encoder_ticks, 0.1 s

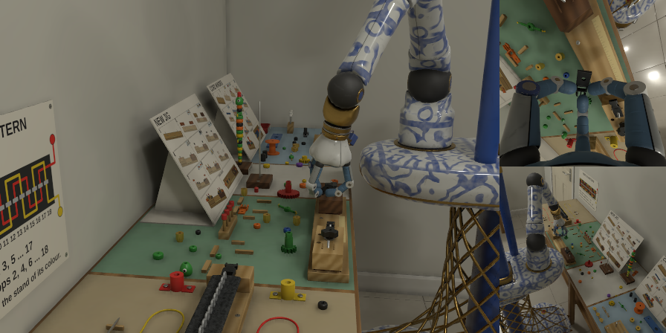R joints -73 32 -19 115 -8 37 -57, 328 304 106, 18 -18 -97, -48 84 -25, 16, tips 0 -19 133, 14 9 133, -10 6 131. Torso joints 567. Base. Camera 305 1479 503, 15 -95 -27, -99 -15 -1
1218,2413,1835,3360,1961,2472,1395,16,0,-19,133,14,9,133,-10,6,131,567,0,0,2048

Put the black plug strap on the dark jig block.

1218,2414,1835,3359,1961,2473,1396,12,0,-17,132,12,6,131,-10,6,131,567,3,-48,2048
